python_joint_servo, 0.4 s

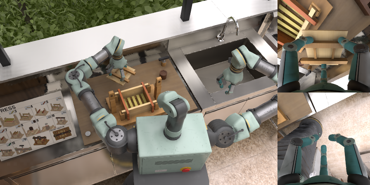R joints 136 71 -111 127 -108 124 -41, 328 -344 306, -1 0 -100, -60 -80 0, 31, tips 0 -24 146, 20 12 146, -20 11 146. L joints 92 35 -86 86 -128 117 97, 557 207 187, 0 0 -100, 9 100 0, 93, tips 0 52 147, 40 -16 146, -59 -34 146. Torso joints 401. Base. Camera -394 163 1352, 57 -4 -82, -7 -100 0
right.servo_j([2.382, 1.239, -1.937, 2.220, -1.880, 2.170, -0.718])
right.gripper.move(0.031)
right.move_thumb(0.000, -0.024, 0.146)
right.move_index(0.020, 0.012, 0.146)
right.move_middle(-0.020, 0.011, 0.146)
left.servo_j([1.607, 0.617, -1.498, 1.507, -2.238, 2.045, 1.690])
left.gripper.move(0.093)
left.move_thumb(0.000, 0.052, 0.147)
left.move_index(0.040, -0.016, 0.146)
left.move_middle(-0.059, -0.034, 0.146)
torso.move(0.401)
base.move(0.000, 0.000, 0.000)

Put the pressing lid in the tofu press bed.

right.move_thumb(0.000, -0.025, 0.146)
right.move_middle(-0.021, 0.012, 0.146)
left.servo_j([1.599, 0.668, -1.474, 1.820, -2.218, 2.070, 1.560])
left.gripper.move(0.078)
left.move_thumb(0.000, 0.045, 0.147)
left.move_index(0.022, -0.020, 0.143)
left.move_middle(-0.031, -0.018, 0.146)
